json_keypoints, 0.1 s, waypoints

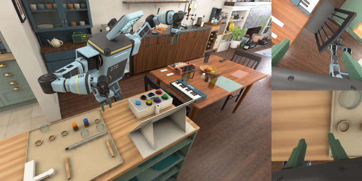R 332 -380 105, 0 0 -100, -23 -97 0, 46. L 425 440 389, 0 0 -100, 0 -100 0, 110. Base. Camera 899 -831 756, -47 66 -58, 81 59 1
{"right": {"points": [332.2, -380.4, 225.0, 339.8, -347.9, 105.1, 325.0, -412.0, 104.9]}, "left": {"points": [424.5, 440.2, 509.1, 424.6, 374.7, 389.4, 424.5, 504.7, 388.9]}, "base": [0.0, 0.0, 0.000]}

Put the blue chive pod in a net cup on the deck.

{"right": {"points": [318.9, -408.7, 221.7, 324.8, -375.7, 101.9, 313.7, -440.6, 101.6]}, "left": {"points": [424.8, 440.3, 509.2, 424.9, 375.3, 389.2, 424.8, 505.3, 389.2]}, "base": [0.1, 0.2, 0.000]}
